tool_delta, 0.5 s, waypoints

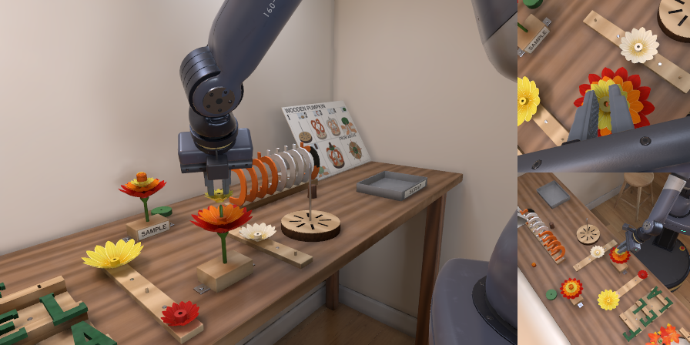R -80 175 580, -9 80 59, 99 0 15, 15. Base. Camera 1154, -1 25 97, 100 4 0

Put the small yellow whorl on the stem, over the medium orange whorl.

R485501520501500502499
